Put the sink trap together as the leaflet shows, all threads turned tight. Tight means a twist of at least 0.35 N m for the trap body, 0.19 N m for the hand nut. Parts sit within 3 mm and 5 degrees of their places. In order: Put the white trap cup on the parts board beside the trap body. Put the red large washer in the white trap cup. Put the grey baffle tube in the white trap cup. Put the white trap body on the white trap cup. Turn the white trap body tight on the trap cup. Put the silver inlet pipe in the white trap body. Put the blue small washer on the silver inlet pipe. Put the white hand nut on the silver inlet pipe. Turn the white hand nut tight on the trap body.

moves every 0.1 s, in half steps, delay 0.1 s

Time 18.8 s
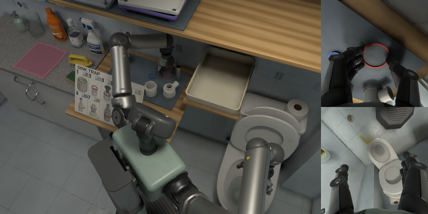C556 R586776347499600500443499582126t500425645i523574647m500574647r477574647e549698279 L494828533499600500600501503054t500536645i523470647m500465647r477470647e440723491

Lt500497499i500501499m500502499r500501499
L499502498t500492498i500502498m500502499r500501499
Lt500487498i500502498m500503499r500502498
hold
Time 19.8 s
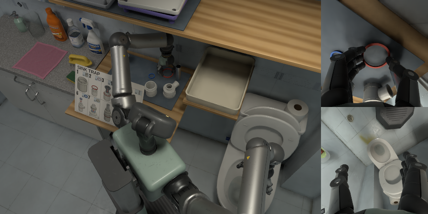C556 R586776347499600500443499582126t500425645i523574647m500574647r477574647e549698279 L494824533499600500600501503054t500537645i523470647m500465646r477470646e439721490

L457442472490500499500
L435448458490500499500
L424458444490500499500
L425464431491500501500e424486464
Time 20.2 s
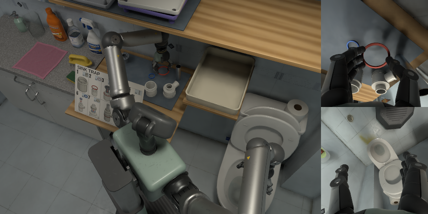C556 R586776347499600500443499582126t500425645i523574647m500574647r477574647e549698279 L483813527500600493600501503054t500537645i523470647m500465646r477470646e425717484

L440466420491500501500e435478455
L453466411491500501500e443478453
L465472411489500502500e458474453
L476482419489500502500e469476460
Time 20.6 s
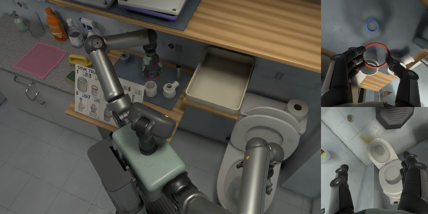C556 R586776347499600500443499582126t500425645i523574647m500574647r477574647e549698279 L471806509500599487600500503054t500537645i523470647m500465646r477470646e411712474

L486498443e480492479
L491512466496500500500e486506497
L496512486e495506503
L498504497497500499500
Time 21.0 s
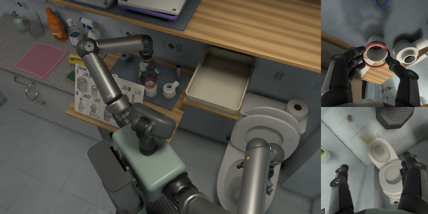C556 R586776347499600500443499582126t500425645i523574647m500574647r477574647e550697279 L468806499499599483600501503054t500537645i523470647m500465646r477470646e407712471

hold
hold
hold
L501500497
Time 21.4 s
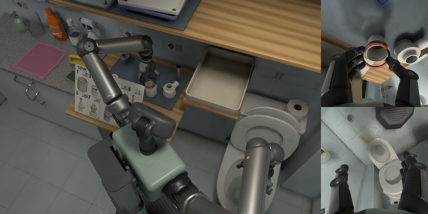C556 R586776347499600500443499582126t500425645i523574647m500574647r477574647e550697279 L468806499500598482600501503054t500537645i523470647m500465646r477470646e407712471

L503504498502500499500
L504508500503500498500
L502508499
L499506498
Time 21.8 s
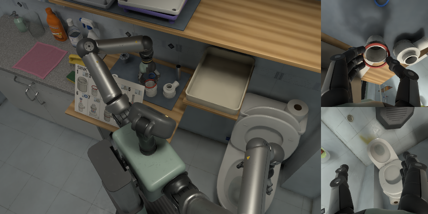C556 R586776347499600500443499582126t500425645i523574647m500574647r477574647e550697279 L469808499501599483600500503054t500537645i523470647m500465646r477470646e407713472

L500504496
L499500494
L499498491503500501500
L498498489507500500500
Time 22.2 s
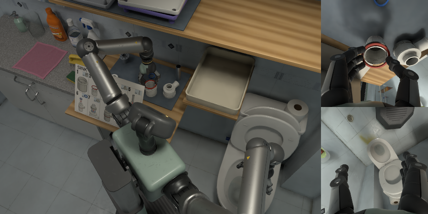C556 R586776347499600500443499582126t500425645i523574647m500574647r477574647e550697279 L469809498500599484600500503054t500537645i523470647m500465646r477470646e407714472

L499500491513500499500
L499504491519500500500
L499504491520500502500
L500504493517500501500
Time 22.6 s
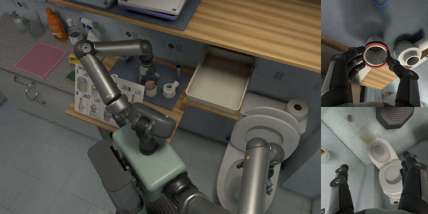C556 R586776347499600500443499582126t500425645i523574647m500574647r477574647e550697279 L469809497500600494600500503054t500537645i523470647m500465646r477470646e404713470

L500504496512500500500
hold
hold
hold
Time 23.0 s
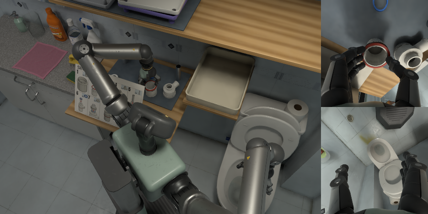C556 R586776347499600500443499582126t500425645i523574647m500574647r477574647e550697279 L469810497500600501600500503054t500537645i523470647m500465646r477470646e403713469

Lt500491499i500501500m500503500r500501500
Lt500499502i500488503m500494503r500484503
Lt500520504i500460501m500483503r500459500
Lt500534502i500443492m500468501r500443492
Lt500536499i500441481m500467498r500443481
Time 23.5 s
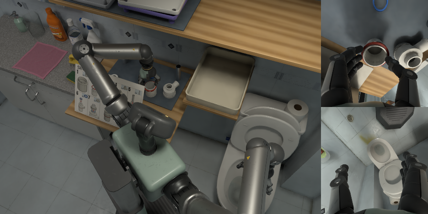C556 R586776347499600500443499582126t500425645i523574647m500574647r477574647e550697279 L469810497500600501600500503070t500543648i523448650m500455649r477446650e403713469

Lr500468486
Lt500514496r500487491
Lt500506498i500492493r500493494
Lt500505498r500496497
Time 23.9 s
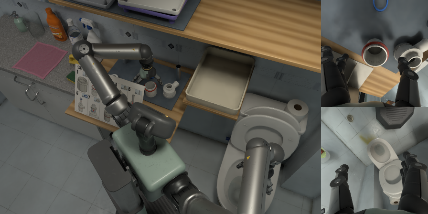C556 R586776347499600500443499582126t500425645i523574647m500574647r477574647e550697279 L469810497500600501600500503126t500572646i523400632m500427647r477404635e403713469

L497492499t500500499m500502500r500493494
L494480506t500495499m500506499
L484474519t500491500m500509500
L469480542t500490499m500510499
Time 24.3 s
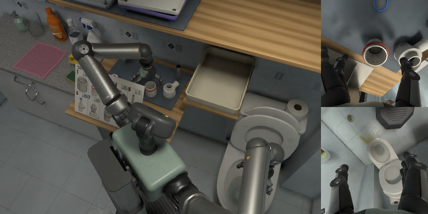C556 R586776347499600500443499582126t500425645i523574647m500574647r477574647e550697279 L468808498500600501600500503122t500571645i523398629m500431647r477398630e402712467

L456488562t500490500m500510500
L445496575t500492500m500511500
L439500584t500493500m500511500
L438502587t500494500m500512500
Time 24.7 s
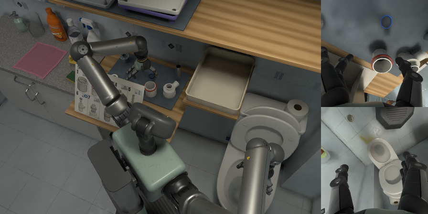C556 R586776347499600500443499582126t500425645i523574647m500574647r477574647e550697279 L459806512500600501600500503099t500560645i523397629m500444647r477398629e402712467

L440502586t500494499m500512498
L440502583t500493499m500512494
L440502583t500492500m500511490
L440502586t500492500m500511487
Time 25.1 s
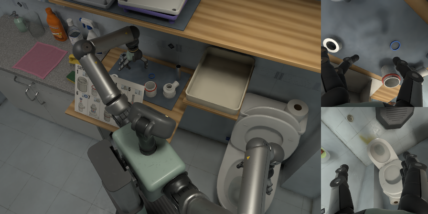C556 R586776347499600500443499582126t500425645i523574647m500574647r477574647e550697279 L446807531500600500600500503077t500553645i523397629m500459643r477397629e406713471

L440502586t500491497m500509489
L442500582t500491493m500504493
L443502579501500502500t500491490m500502497
L449506573t500491488m500501499
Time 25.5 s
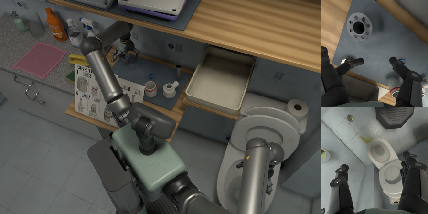C556 R586776347499600500443499582126t500425645i523574647m500574647r477574647e550697279 L433808551500600500600500503056t500543642i523397629m500469631r477397629e414716479

L459512560t500490489
L474520534t500494498i500501501m500504499r500501501
L488518514t500504504i500500501m500501500r500500499
L495508503t500502500r500500499
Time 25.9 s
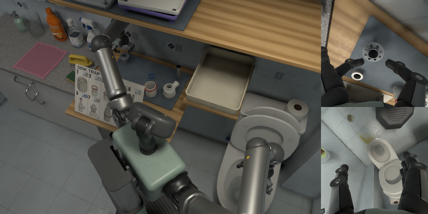C556 R586776347499600500443499582126t500425645i523574647m500574647r477574647e550697279 L426812562500600500600500503044t500533631i523398629m500471630r477398629e420722485

Lt500498496r500499499
Lt500498498m500502499r500500501
Lt500500499i500499499m500499501r500499500
Lt500501500m500499500
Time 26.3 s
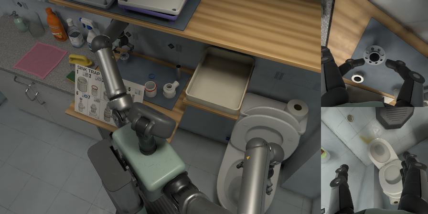C556 R586776347499600500443499582126t500425645i523574647m500574647r477574647e550697279 L425813562500600500600500503044t500533631i523399631m500472630r477397629e420722486

Lt500498499i500499499m500502500r500501501
L500502496t500496498i500502502m500506498r500504503
L499512494t500494498i500506505m500508497r500508506
L499520494499500498500t500499499i500497497m500497501r500499499
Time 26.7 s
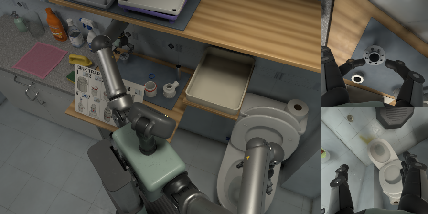C556 R586776347499600500443499582126t500425645i523574647m500574647r477574647e550697279 L425814562500600500600500503038t500531629i523401633m500475629r477401632e419722486

L500524496i500496496
L501520497
L501510497
Lm500499500
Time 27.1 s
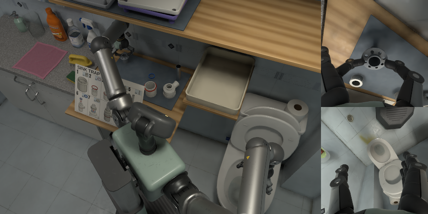C556 R586776347499600500443499582126t500425645i523574647m500574647r477574647e550697279 L425818562500600500600500503043t500531629i523398629m500470631r477398629e418724487

hold
hold
Lt500495500m500503500
Lt500491500m500507500
Lt500488500m500510500
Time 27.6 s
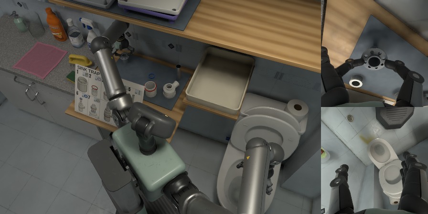C556 R586776347499600500443499582126t500425645i523574647m500574647r477574647e550697279 L425818562500600500600500503039t500529629i523397629m500472631r477398629e418724487

Lt500495500m500505500
Lt500500499i500502502m500503498r500502502
Lt500500498i500505504m500505497r500506505
Li500506505
